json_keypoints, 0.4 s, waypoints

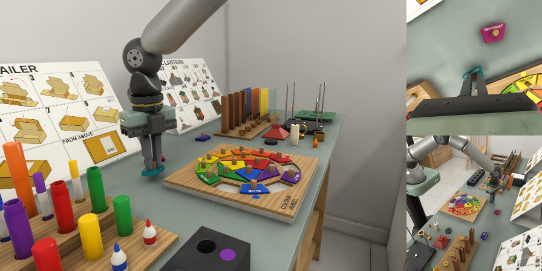R 659 101 823, 0 0 -100, -35 -94 0, 11. Base. Camera 284 486 1040, 50 -81 -29, -86 -52 -3
{"arm": {"points": [658.1, 100.9, 942.7, 663.9, 115.0, 822.7, 653.2, 86.2, 822.7]}, "base": [0.0, 0.0, 0.000]}

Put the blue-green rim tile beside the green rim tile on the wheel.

{"arm": {"points": [605.2, 96.6, 978.2, 603.9, 106.4, 858.2, 605.6, 86.5, 858.2]}, "base": [0.0, -0.1, 0.000]}
